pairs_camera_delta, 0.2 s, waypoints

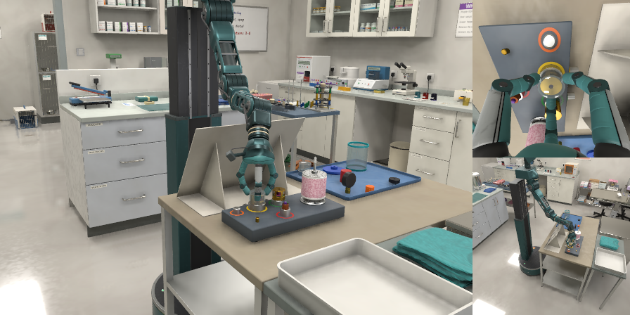R 61 100 1227, -2 96 26, 0 -26 96, 44, tips 0 -30 153, 26 15 153, -27 15 153. Base. Camera 508, 1 -97 -26

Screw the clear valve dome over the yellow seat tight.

position x=+0 y=+0 z=+0 rotation rx=-0.2 ry=+13.0 rz=+3.5 grip=-17 thumb thumb_x=+0 thumb_y=+18 thumb_z=-8 index index_x=-25 index_y=-14 index_z=-12 middle middle_x=+24 middle_y=-14 middle_z=-12
